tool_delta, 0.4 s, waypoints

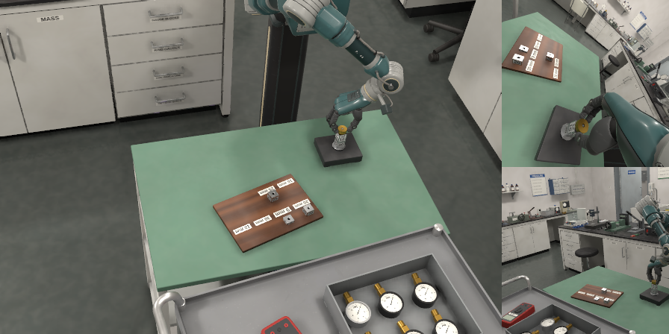R 351 1439 1425, 0 100 1, -100 0 1, 25, tips 16 27 124, 24 67 125, 6 68 125, -10 43 56, -22 42 51. Base. Camera 2351, 4 75 66, 100 -5 0

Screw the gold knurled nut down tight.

R499500500500500404509t499495500i500503500m500504500r500498506l501497507 B500500500
